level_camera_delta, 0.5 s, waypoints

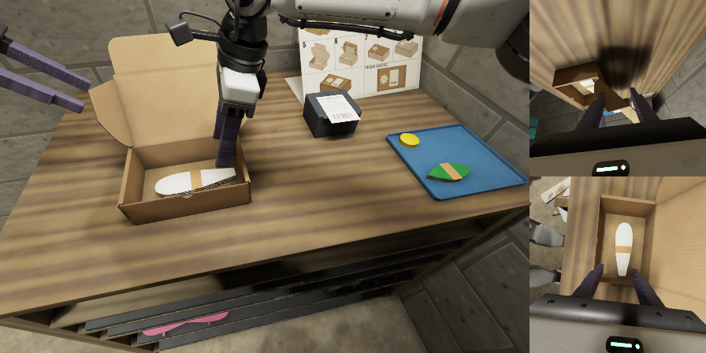R -84 321 345, -28 96 -4, -18 -1 98, 67. L -364 258 427, 66 71 23, -23 -11 97, 58. Base. Head -3 50. Camera 1262, 0 77 64, 100 0 0

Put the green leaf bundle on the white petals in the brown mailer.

R694494512500498497500 L500500500500500500500 B500500500 E501500
